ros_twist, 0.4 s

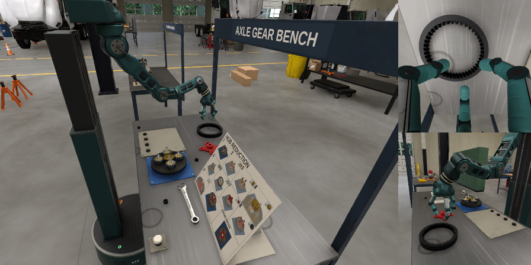R 600 101 118, -1 0 -100, -85 53 1, 56, tips 0 -37 152, 31 18 152, -31 18 153. Base. Camera 115 -1100 708, 30 82 -49, 94 -33 2

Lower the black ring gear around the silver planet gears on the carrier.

twist: {linear: {x: 0.000, y: 0.000, z: 0.000}, angular: {x: 0.00, y: 0.00, z: 0.00}}
gripper: {position: 0.056}
thumb: {thumb_x: 0.000, thumb_y: 0.000, thumb_z: 0.000}
index: {index_x: 0.000, index_y: 0.000, index_z: 0.000}
middle: {middle_x: 0.000, middle_y: 0.000, middle_z: 0.000}
cmd_vel: {linear: {x: 0.069, y: 0.000}, angular: {z: 0.000}}
